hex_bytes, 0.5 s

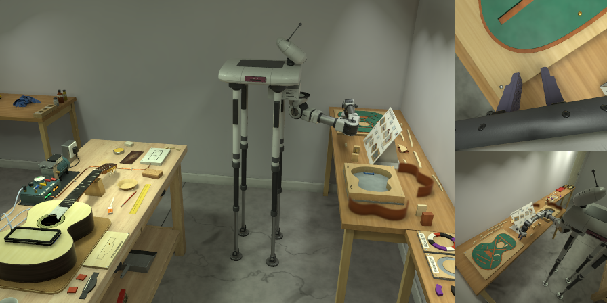R 887 1184 2927, 22 91 36, 85 0 -53, 30. Base. Camera 1256, 0 43 90, 100 1 0

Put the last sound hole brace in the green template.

3059415A090D7F65B6BA7800800800
